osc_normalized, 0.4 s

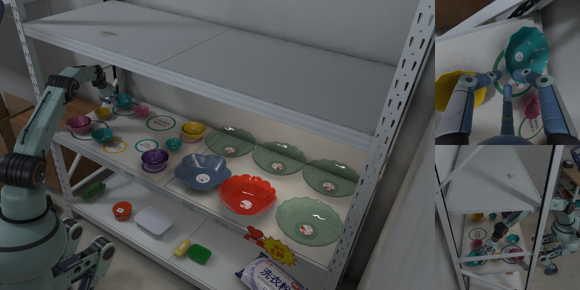R 718 327 72, 48 11 -87, 62 -75 24, 24, tips 0 -20 146, 17 10 146, -17 10 147. Base. Camera -516 -1087 1070, 70 42 -58, 53 -85 4

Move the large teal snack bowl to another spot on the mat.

[0.067, -0.004, -0.125, -0.003, -0.011, 0.000, 0.85, 0.000, 0.045, -0.005, -0.038, -0.025, -0.003, 0.048, -0.029, -0.005, 0.000, 0.000, 0.000]
